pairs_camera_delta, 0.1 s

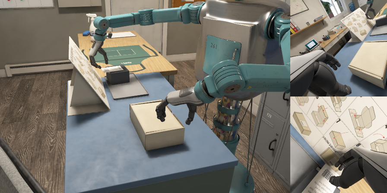R -240 -182 1392, 38 74 55, -84 53 -12, 30, tips 15 24 124, 21 69 125, 4 69 125. L 96 68 771, -7 75 66, 97 21 -13, 62, tips 16 -8 125, 21 -85 125, 4 -85 126. Base. Camera 1430, 0 -89 -45

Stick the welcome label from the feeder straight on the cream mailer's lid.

R: position x=+3 y=+18 z=+10 rotation rx=-0.2 ry=+0.0 rz=+0.1 thumb thumb_x=+0 thumb_y=+0 thumb_z=+0 index index_x=+0 index_y=-1 index_z=+0 middle middle_x=+0 middle_y=+0 middle_z=+0 | L: position x=+0 y=+0 z=+0 grip=-1 thumb thumb_x=+0 thumb_y=+0 thumb_z=+0 index index_x=+1 index_y=+0 index_z=+0 middle middle_x=+0 middle_y=+1 middle_z=+0
